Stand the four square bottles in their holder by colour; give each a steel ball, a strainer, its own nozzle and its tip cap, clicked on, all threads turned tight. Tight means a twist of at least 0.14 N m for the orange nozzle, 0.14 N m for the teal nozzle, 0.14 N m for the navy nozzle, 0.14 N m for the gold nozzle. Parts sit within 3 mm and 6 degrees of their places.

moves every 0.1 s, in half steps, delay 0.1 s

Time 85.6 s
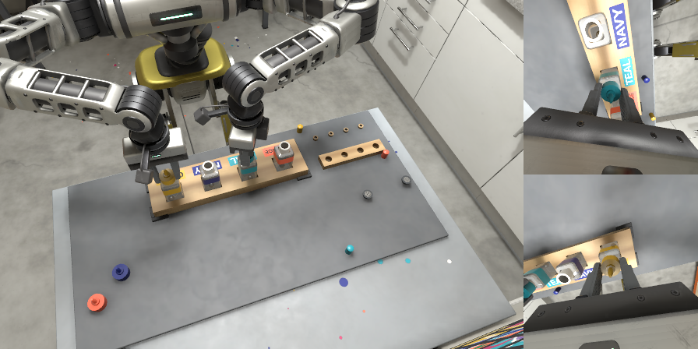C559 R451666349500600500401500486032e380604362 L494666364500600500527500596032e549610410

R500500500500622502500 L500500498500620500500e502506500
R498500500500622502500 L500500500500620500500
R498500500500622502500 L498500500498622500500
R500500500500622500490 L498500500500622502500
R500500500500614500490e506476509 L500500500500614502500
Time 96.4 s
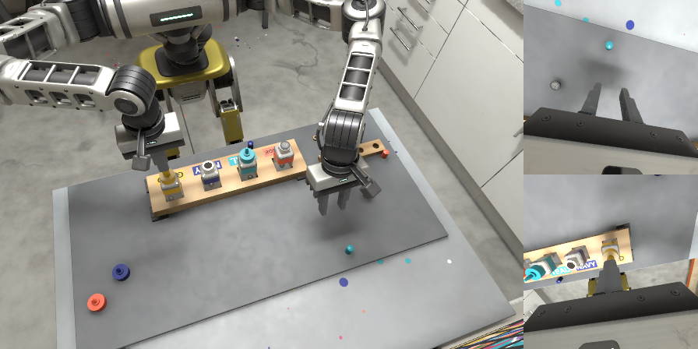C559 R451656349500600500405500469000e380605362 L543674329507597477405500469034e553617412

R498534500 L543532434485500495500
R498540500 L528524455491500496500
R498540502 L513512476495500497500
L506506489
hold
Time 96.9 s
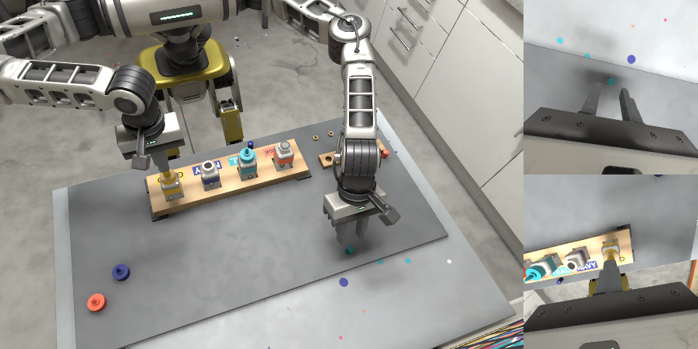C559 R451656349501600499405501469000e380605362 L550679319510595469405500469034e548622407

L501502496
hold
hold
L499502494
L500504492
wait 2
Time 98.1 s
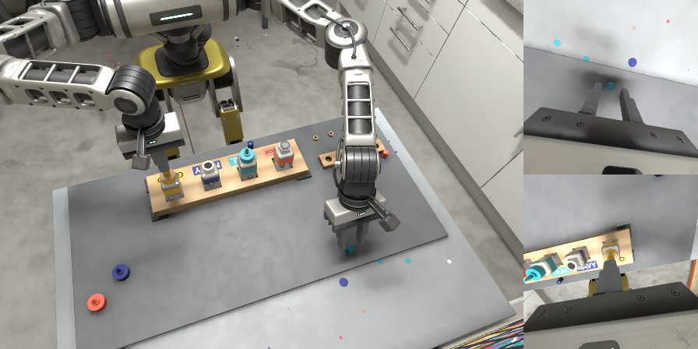C559 R451656349501600499405501469000e380605362 L550683317510594469405500469034e546624406

L504528489
L502520492
hold
L501506496
L501504496500500500475
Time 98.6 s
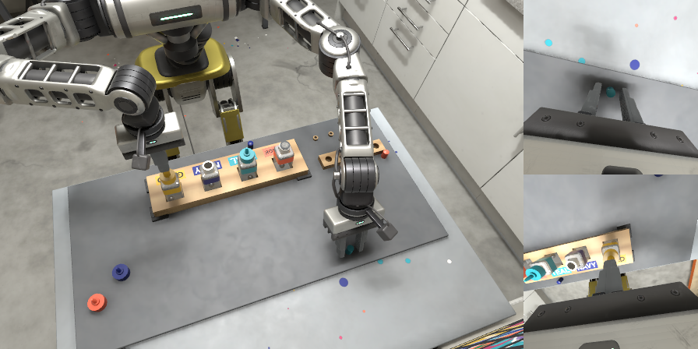C559 R451656349501600499405501469000e380605362 L551688316511594469405500469034e543627404

hold
hold
hold
R498536500 L500500498
R498520500 L500486498
R498500502 L498468502
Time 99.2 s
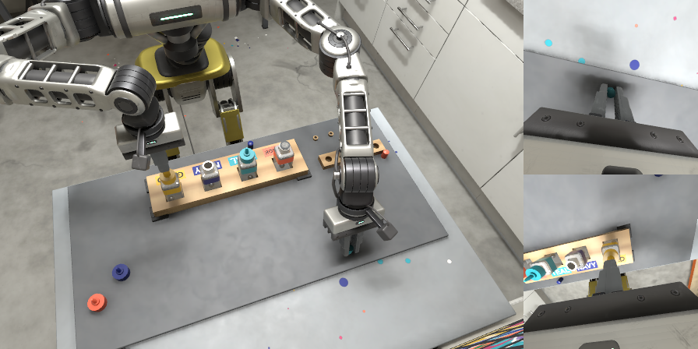C559 R451656349501600499405500469000e380605362 L551687316510594469405500469014e543627404

R498486500 L481448514
R497476495 L460434532
R487486477498500500500 L443436547
R474506451e483502503 L433446557
R461524426496500499500 L428454560
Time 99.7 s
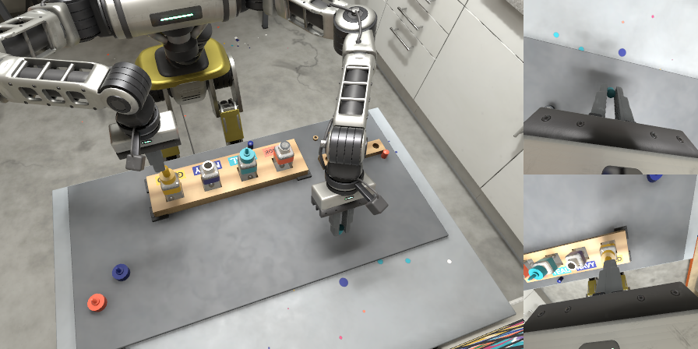C559 R448654344500600499405500469000e379604363 L539671325511594468405500469014e552616412

R454532410495500497540 L425458564
R451540406495500497540 L423464565e511464523
R451542406494500499540 L421466565e504464517
R450542408494500499525 L421468565e499468512
R450540408494500499500 L421470565e496474507
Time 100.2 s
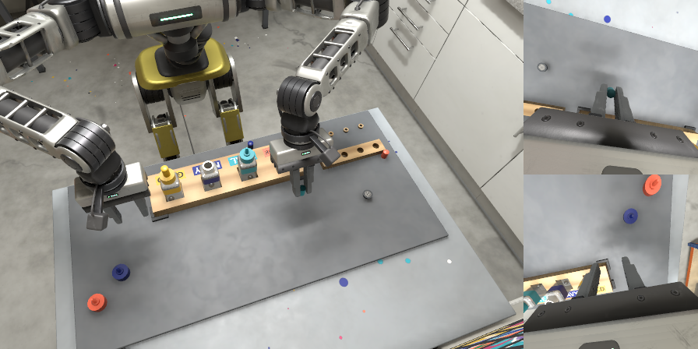C559 R437663322502600496405500468051e374610362 L521661340511594468405500469014e555608417

R451542406492500498500 L420472567e493472505
R453544406492500498500 L420474567e487470501
R454542410494500499500 L421474565
R457538415494500499500 L426478560
R467530434494500499500 L443484545
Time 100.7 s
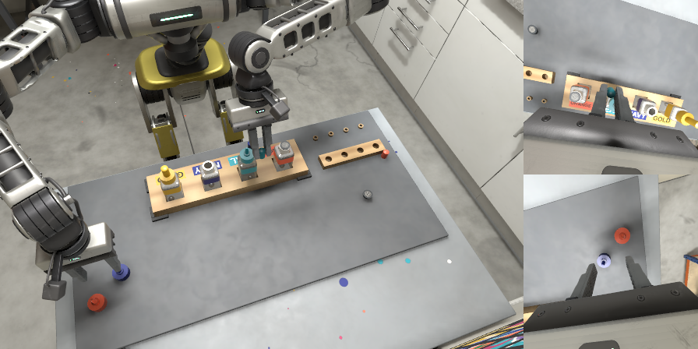C559 R422675295503600491405500469052e379619359 L498653360511594468405500469014e552599418

R481520457 L463490529
R492510480 L483496515
R499502494
R500500498498500500500
hold
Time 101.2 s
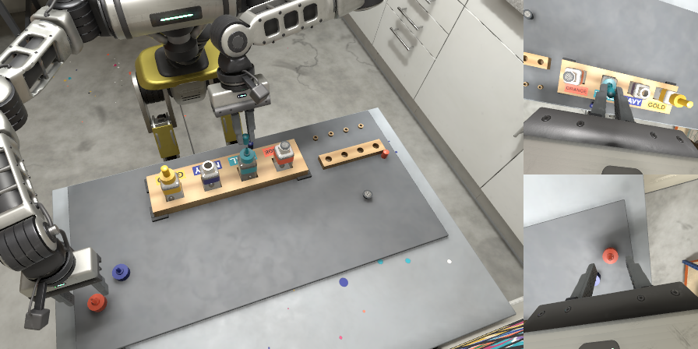C559 R419677289504599489405500469052e382621359 L494652364511594469405500469014e550597417

hold
hold
L500500500
L502500502
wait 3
L501514496
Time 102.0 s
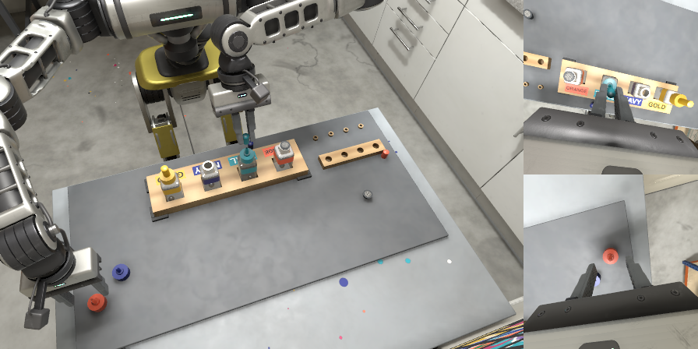C559 R419677289504599489405500469052e382621359 L494652364510594469405500469014e550597418

L503528495
L503536497
L502534498
L500526498
L500514498
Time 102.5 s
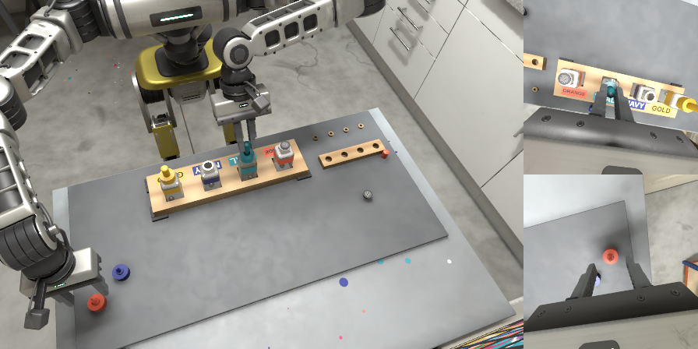C559 R419677289504599489405500469052e382621359 L494659363510594469405500469014e551600416

L500508500
L502504502502500500510
L502504502502500500509
L500500500502500500500
L500492500511500504500
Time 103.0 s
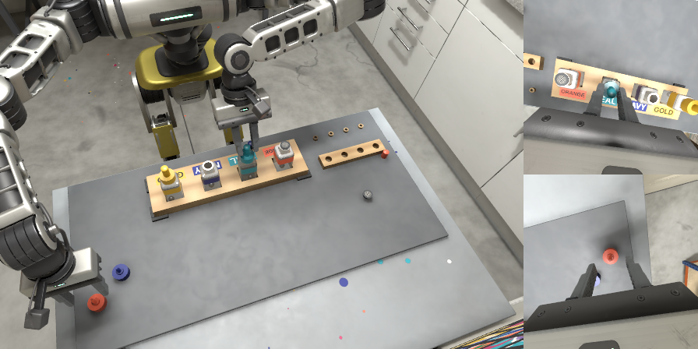C559 R419677289504599489405500469052e382621359 L494661363510595469405500469023e551601416

L500486500523498507500
L500482502530500511500
R500500500 L497480503532500511500
L500482502528500510500
L500486502523500509500
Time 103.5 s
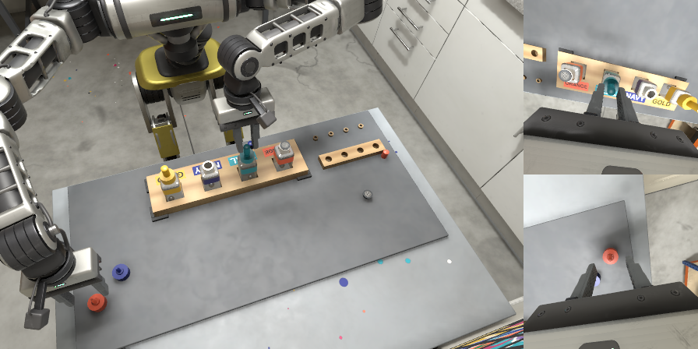C559 R419677289504599489405500469052e382621359 L494656363503600492405500468023e548602413

hold
L500498500504500501500
hold
L500500500500500500477
hold
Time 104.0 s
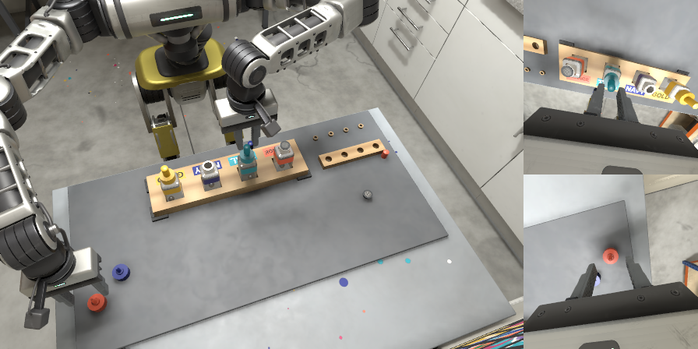C559 R419677289504599489405500469052e382621359 L494655364500600500405500468021e547603412

hold
hold
L500504500
L500510500
L500516500
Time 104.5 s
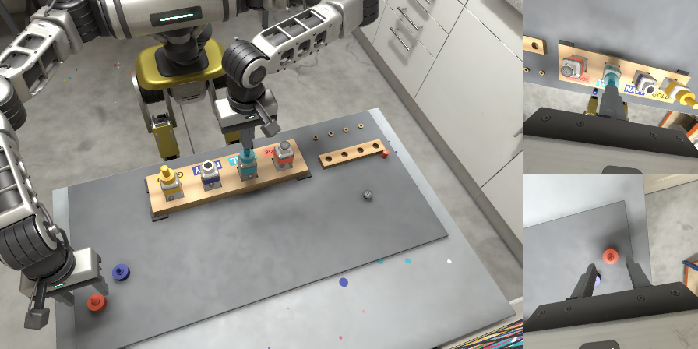C559 R419677289504599489405500469052e382621359 L494656364500600500405500468000e548603412

L500520500e500500500
L500528500
L502536500
L502540500
hold
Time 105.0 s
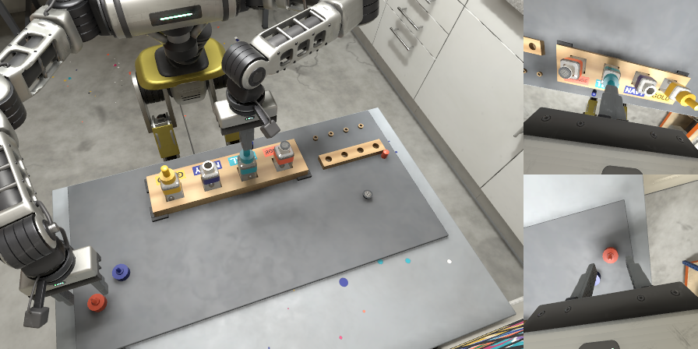C559 R419677290504599488405500469052e382621359 L494657363499600498405499468000e548602413

hold
R503520495
R504536493
R504546493
R502546490
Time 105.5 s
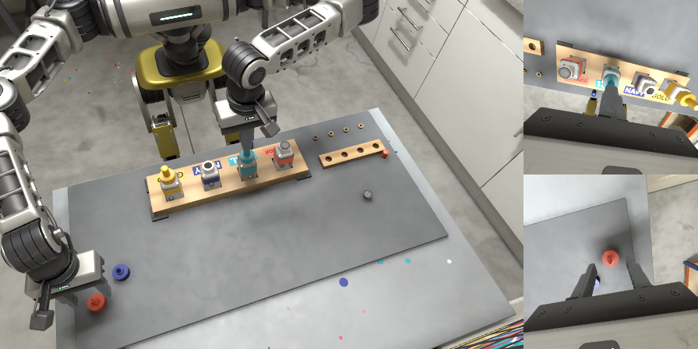C559 R419683289504599488405500469052e383624358 L494657363499600498405499468000e548603413

R502536492
R503522495
R503510497
R501506496
hold
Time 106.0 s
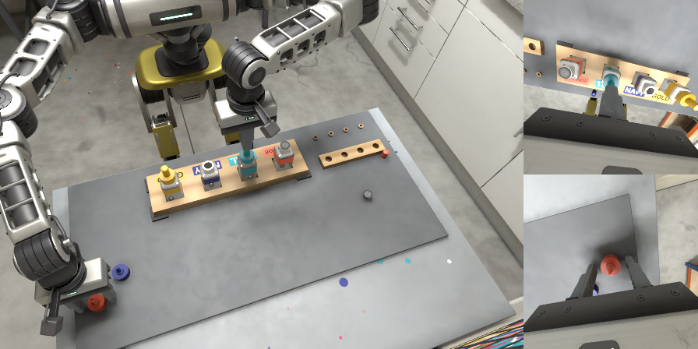C559 R420688288504599488405500469052e384627358 L494657363499600498405499468000e548603413

hold
R501502496500500500472
hold
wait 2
R502498498 L502536500
R502484498 L502518500
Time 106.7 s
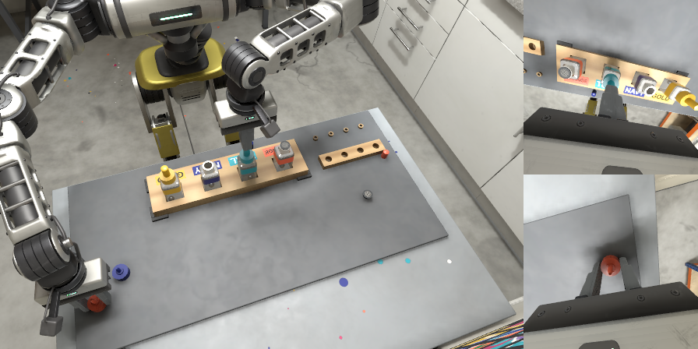C559 R420688288504599488405500469032e384626358 L494657363499600498405499468000e548603412

R506466501500500500490 L502500500
R521444517 L502486500
R540428535 L504476501
R557430551 L523484499
R569442560502500500500 L549502492
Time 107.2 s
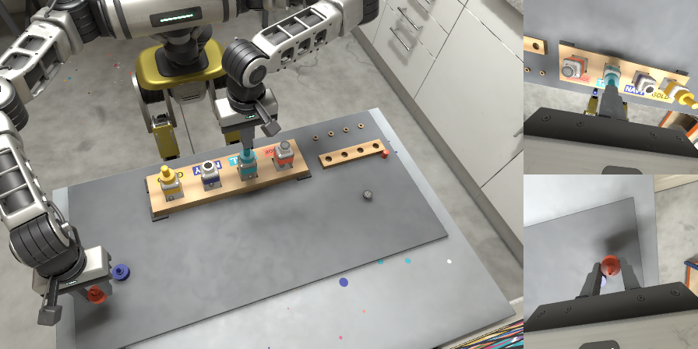C559 R426675293504599488405500469032e381618359 L495653364500600500405500468000e548601413

R576454565 L575520485
R579460568e518468502 L592530483500500500540
R579466570e522468503 L597534484500500498540
R581470571 L597536484500500498540
R581474571 L598536482
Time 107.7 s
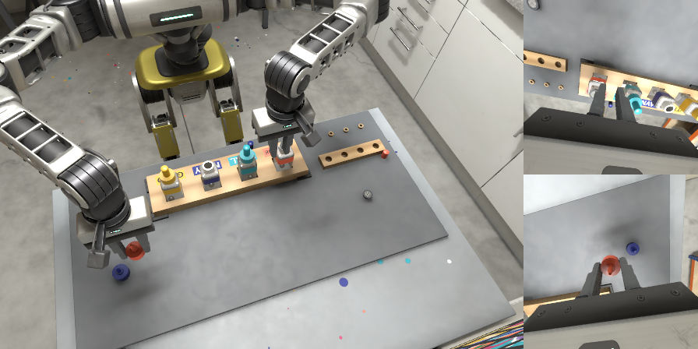C559 R446663311504599488405500469032e386610360 L517659360500600501405500468042e557607420

R581474571 L598536482
R581476571 L597538484
R583480573 L596538484
R583482573 L596538482
R583482571 L596538484
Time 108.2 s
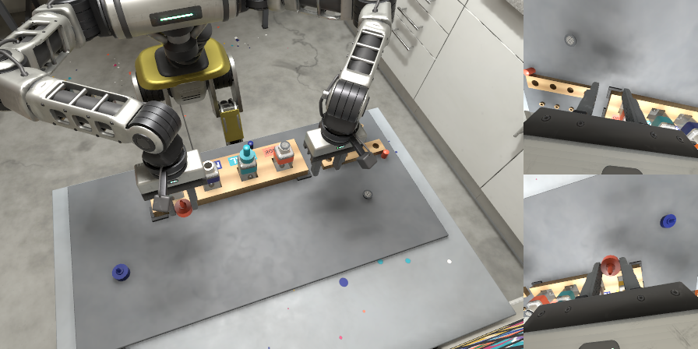C559 R468657331504599488405500469032e400605360 L543669355500600501405500468042e562615424

R583484571 L594538483
R583486573 L587534484
R583488573 L566526490
R583488573 L541516492
R583490573 L517508496
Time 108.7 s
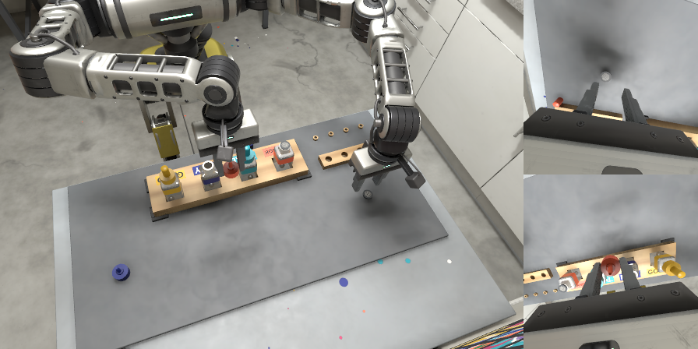C559 R489653348504599488405500469032e415602364 L564678351500600501405500468042e562619423

R583494573
R581498571 L500500500
R576502565
R557506549 L500500500
R535510530
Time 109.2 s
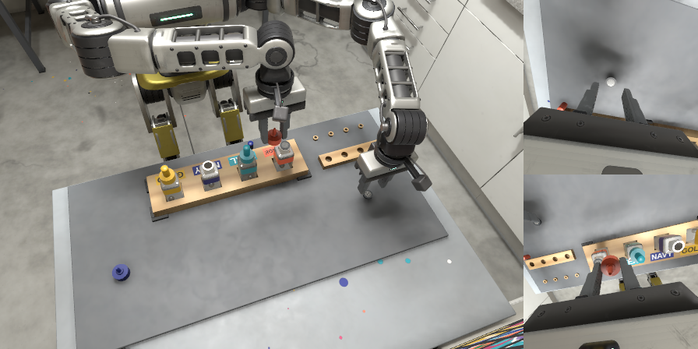C559 R512652369503599488405500469032e439602377 L566678351500600500405500468042e562620423

R516508514
hold
hold
hold
R501518496 L500514500
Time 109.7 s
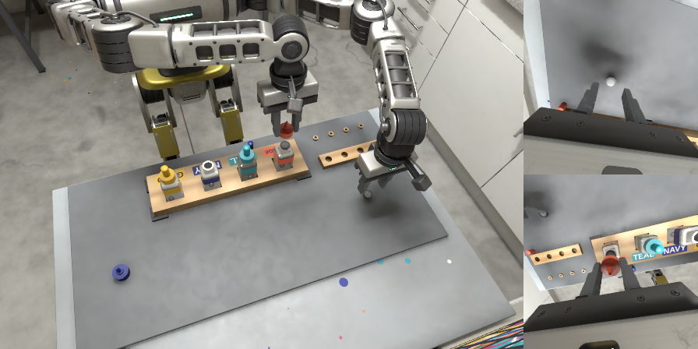C559 R515653371504599488405500469032e441603378 L566678351500600500405500468042e562620423

R503536495 L502528498
R503546495 L502536498
R501544496 L500532498
R500534498 L500524500
R500520500 L500514500
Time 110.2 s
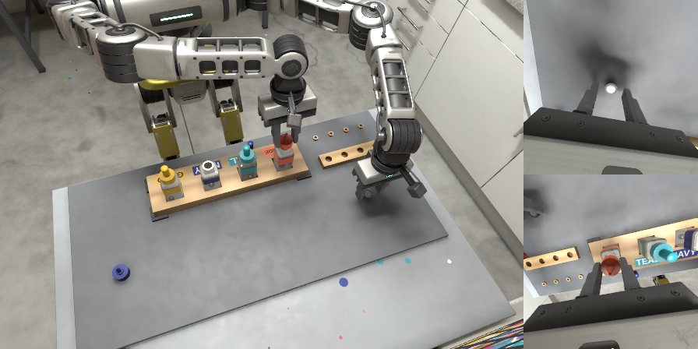C559 R516663370504599488405500469032e441608376 L566686351500600501405500468042e562623422

R500510502 L500506500
L500504500
hold
hold
R500504500502500500511 L500500500500500502477
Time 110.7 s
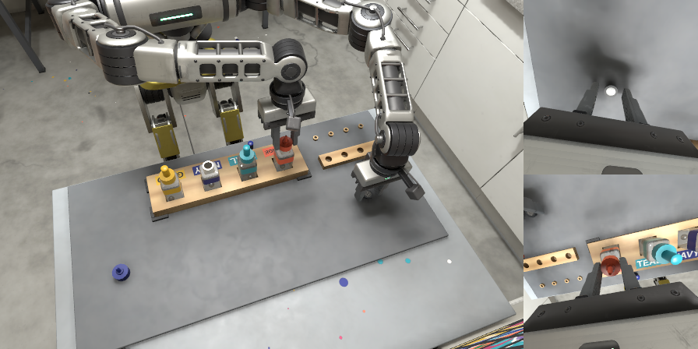C559 R516664370504599488405500469032e441608376 L566687351500600500405500468042e562624422

hold
L500500500500500500500
hold
R500496500 L500498500
R500482500 L500486500500500500496e500488502
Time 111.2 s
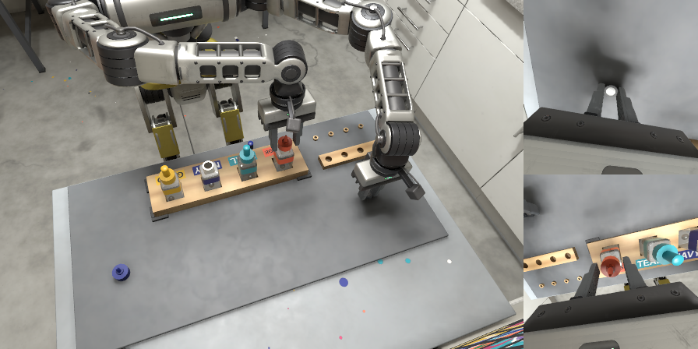C559 R516664370504599489405500469043e441608376 L566687351500600500405500468023e562624422

R500464500 L494472501e500480502
R497440497 L471460502
R490426492 L448454503
R470432477 L425450504
R449450460502500500509 L411452505
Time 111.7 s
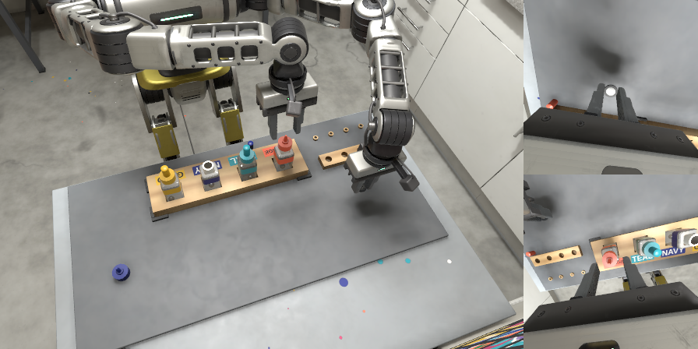C559 R513649368504599489405500468043e439601377 L556676351500600500405500468022e562617423

R430470444 L405456504
R419488438504500501500 L405458504
R416502435503500503500 L403460506
R414510435503500503500e424500465 L401464505
R416516435 L401466505
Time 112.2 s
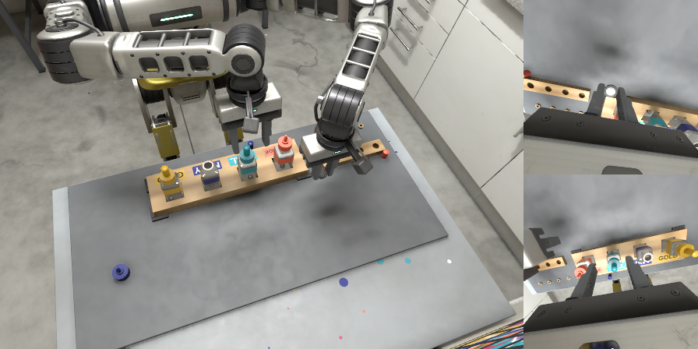C559 R492646352503600491405500468052e419600366 L530665353500600500405500468022e558611419

R416518435504500501500 L401468505
R416524435 L401470505
R418526435503500503500 L401470505e458472468
R419528438 L399472505
R417530437502500500500 L399474505
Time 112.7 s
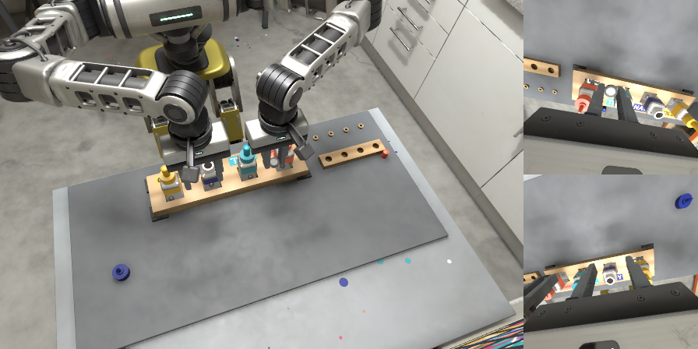C559 R469652335502600494405500468052e400604361 L503657354500600500405500468022e547605411

R417532437504500501500 L399478505
R419534438 L399482505
R421536438502500502500 L405492506
R421540438502500502500 L413500506
R421544438502500500500 L438510503
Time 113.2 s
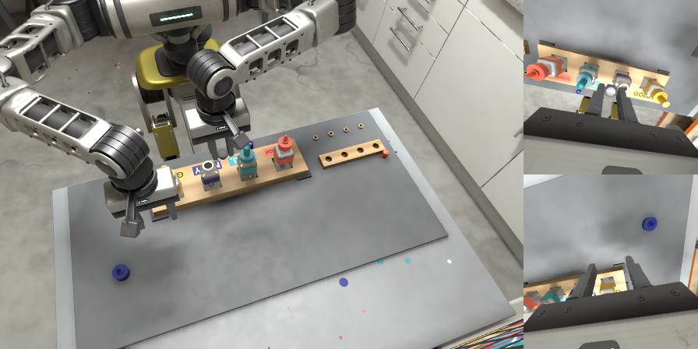C559 R447662318501600497405500468052e387611359 L477654356500600500405500468022e532601402

R425546441504500501500 L467516501
R430550446 L490514500
R437552452502500502500
R454546466
R476534480
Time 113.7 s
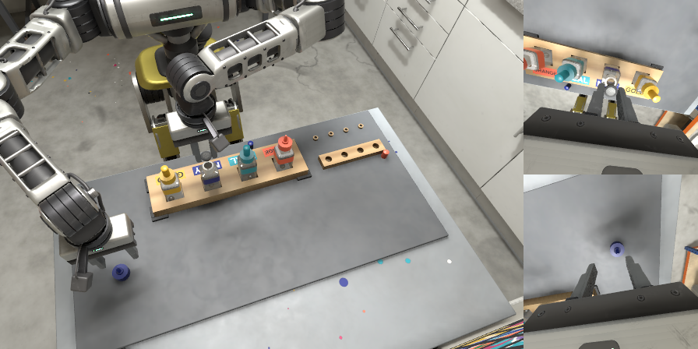C559 R430675305500600500405500468052e382619359 L473656356500600500405500468022e529602401

R491518492500500500500
hold
hold
hold
hold
R500518500 L500512500
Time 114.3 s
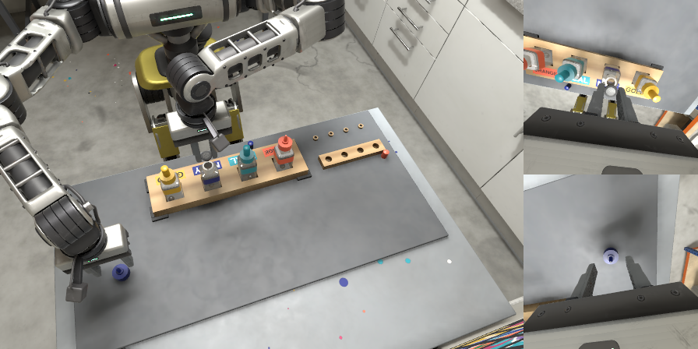C559 R429677304500600500405500468052e382620359 L473656356500600500405500468022e529602401

R500536500 L500526500
R500546500 L500536500
R500544502 L500534500
R500532500 L500526500
R498520500 L500514500
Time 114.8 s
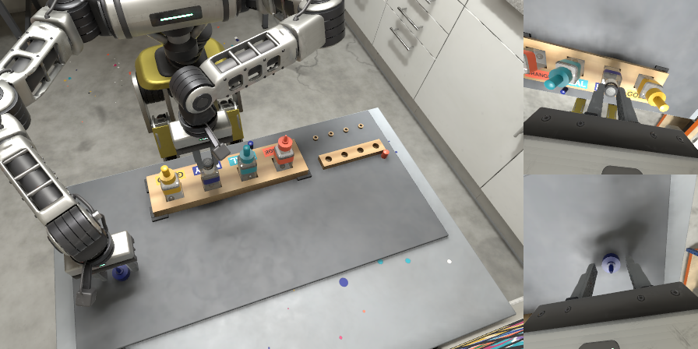C559 R429687304500600500405500468052e382625358 L473664356500600500405500468022e530606400

R500508500 L500506500
R500504502500500500472 L500502500500500500511
hold
hold
hold
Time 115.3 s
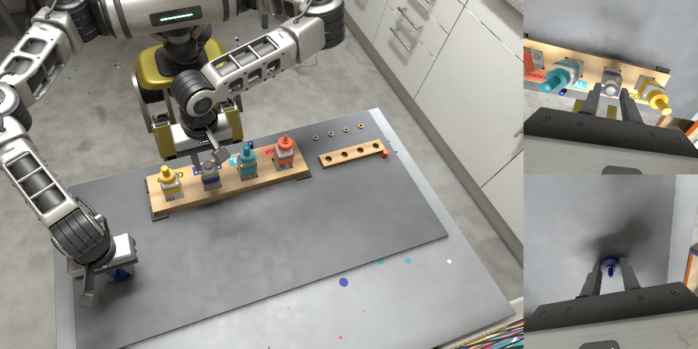C559 R429689304500600500405500468032e382625358 L473664356500600500405500468033e530606400

R500498500 L500498500
R500490500 L502482500500496500500
R502478500500498500490 L507464504500488500500
R508466510500480500500 L530448511500460500500
R518458520500458500500 L555444518500430500512e539458537
R531452535500426500500 L580452525500404500500
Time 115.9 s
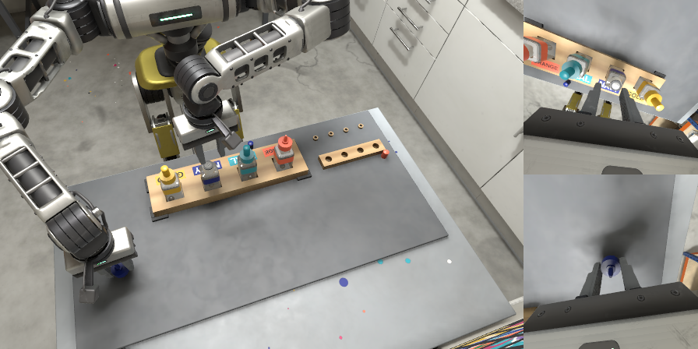C559 R430683305500600500409500459032e382623358 L477656358500600500414500449033e532602402

R541450548500402500500e497470503 L593468532500390500500
R546454555500390500500e502470502 L601484534500384500500
R548458555502386500500 L603496534500384500500
R547460557502386500500 L601508534502386500500
R547462557500386500500 L594516530502392500500
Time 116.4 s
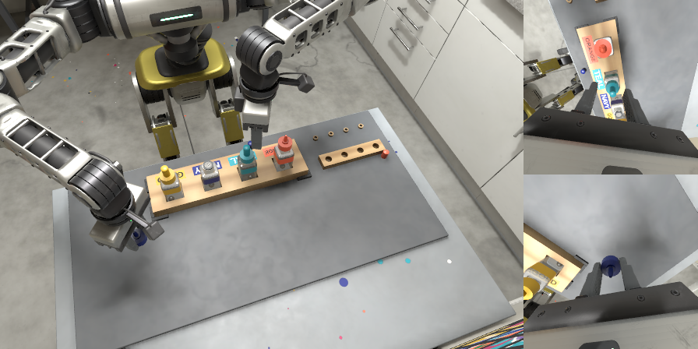C559 R441671318500600500480500402032e381616359 L503650366500600499498499400045e550595418

R547462557500386498500 L567522522502414498500
R549464558502384498500 L538522514500442498500
R549466558502384500500 L515514505500470498500e506496511
R549466559500386500500
R549468559500386500500
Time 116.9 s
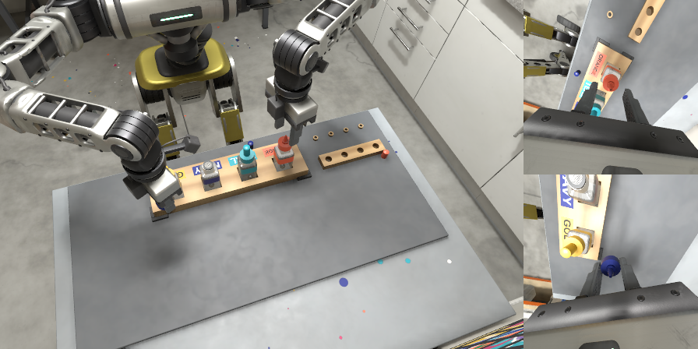C559 R455660336500600500583500444032e387612359 L516655370500600500554500416045e558595429

R549470559500386500500
R551472560502386500500e538484502
R551474560502386500500
R548480555500386500500
R541486548500392498500
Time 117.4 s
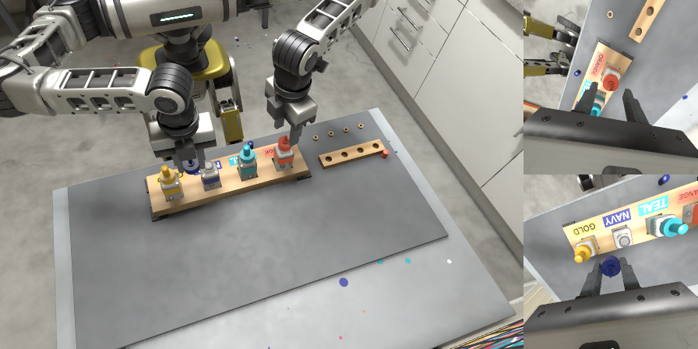C559 R469653351499600500589501545032e398610359 L515655370500600500553500415045e558596429

R526496532500416498500
R514504519500444500500
R507506508500472500500
R503502503500490500500
hold
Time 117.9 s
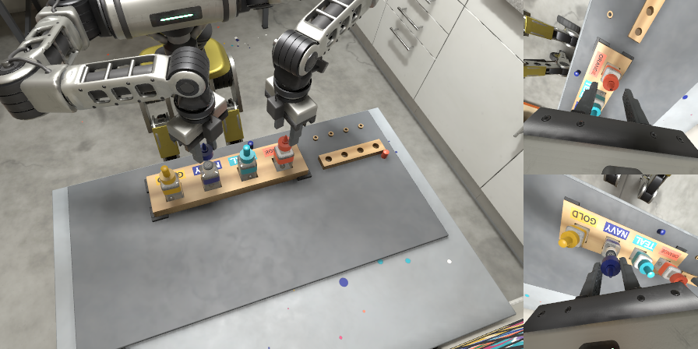C559 R473653356500600500560500580032e402611359 L515655370500600500553500415045e558596429

hold
L500514500
R500502500 L500528500
R500518500 L502536500
R500536500 L500536500
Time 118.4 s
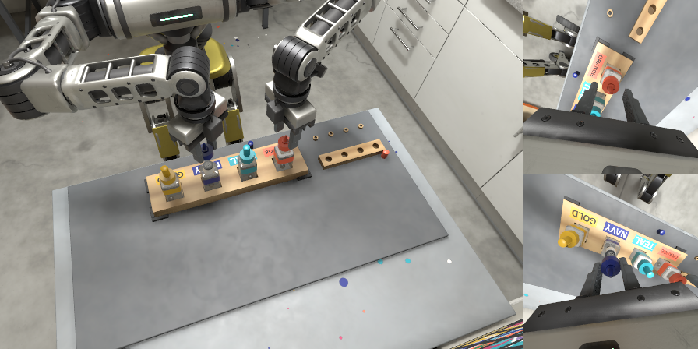C559 R473654356500600500560500580032e402611359 L516660370500600500553500415045e558597428

R498544500 L500528500
R498544500 L500516500
R500534500 L500506500
R500522500 L500502500500500500479
R500510498
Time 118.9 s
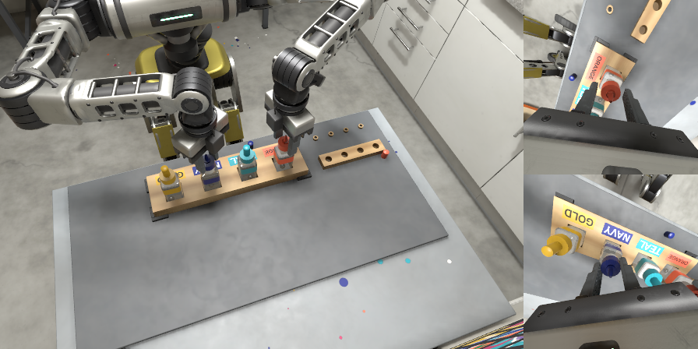C559 R473664356500600500560500580032e401616358 L516664370500600500553500415044e559599427

hold
hold
R500504500500508500500 L500502500500508500500
R500504500500550500500 L500502500500550500500
R500504500500594500500e498488502 L500502500500594500490
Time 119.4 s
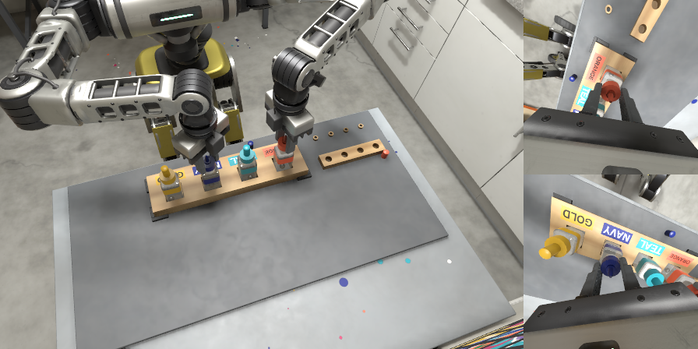C559 R473664356500600500571500570032e401616358 L515664370500600500540500408032e559600427

R500504498502616500500 L502502500500616500500
R500504498502622500500 L502502500500620500500
R500502500500622500500 L500502500500620500500e504512499
R500502500500622500500 L500502500500620500500
R500502500500622500500 L500502500500622500500
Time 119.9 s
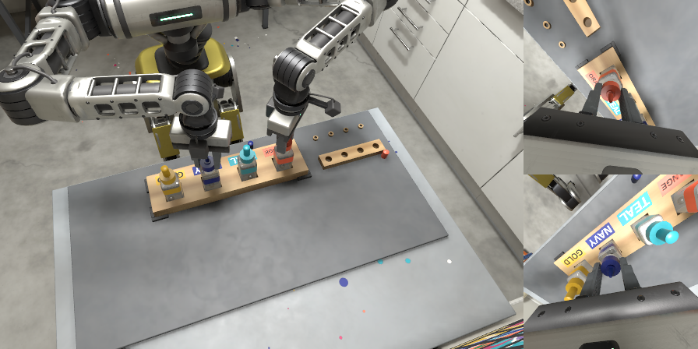C559 R473664356500600500595500469032e401613359 L515664370500600500437500422032e561604427

R500502500500622500500 L502502500500622500500
R500502500500622500500e499484504 L502502500500620500500e502510498
R500502498500620500500 L500502500500620498500
R500502498500620500500 L500502500500622498500
R500502500500622500500 L502502500500622498500
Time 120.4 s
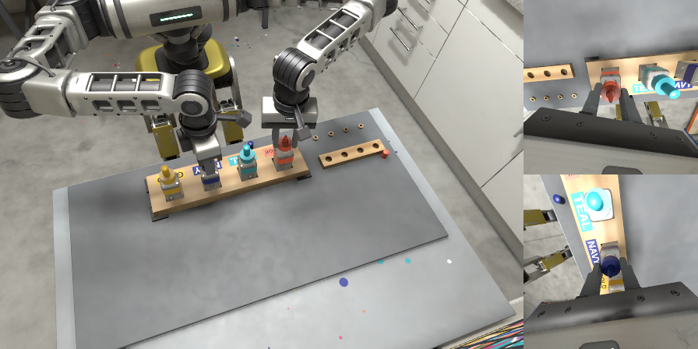C559 R472664356500600500514500401032e401610359 L515664370500600500403500523032e562608426

R500502500500622500500 L502502500500620500500
R500502500500620500500 L502502500500620500500e500506498
R500502498500620500500 L500502500500620498500
R500502498500620500500e503478507 L500502500500620498500
R500502500500622500500 L502502500500622500500
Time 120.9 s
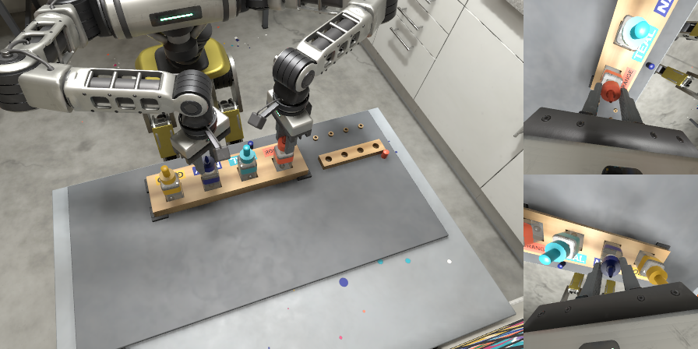C559 R472664356500600500417500444032e401606360 L515664371500600500478500597032e562611426

R502500500500622500500 L502502500500622500500
R502500500500620502500 L500502500500620500500e500506498
R500500498500620500500 L500502500500620498500
R500500500500620500500 L500502500500620498500
R500500500500620500500 L500502500500620500500
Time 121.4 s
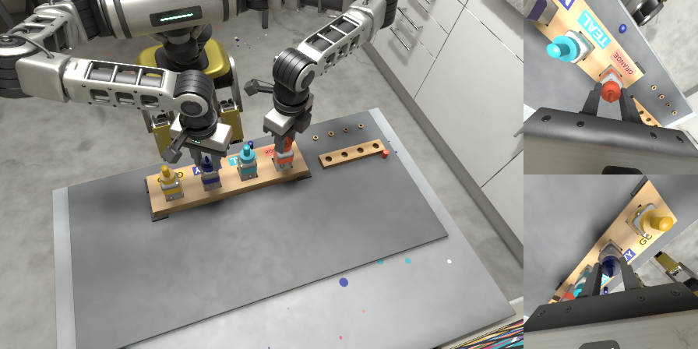C559 R472665356500600500413500550032e401601362 L515664371500600500578500563032e563613425

R502500498500622500500 L502502500500622500500
R500500498500614500500 L502502500500614500500e498502498
R500500500500572500500 L500502500500572498500
hold
hold
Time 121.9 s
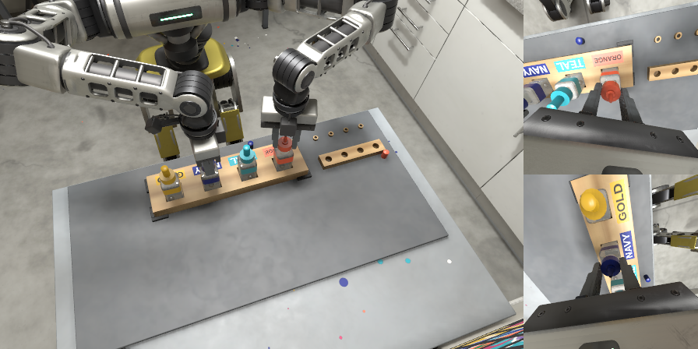C559 R472665356500600500472500596032e402597364 L515665370500600500600500491032e563614425

R500500500500500500500 L502500500500500500500
hold
hold
R500500500500452500510 L500500500500452500510
R502500500500402500500e499514494 L500502500502402500500
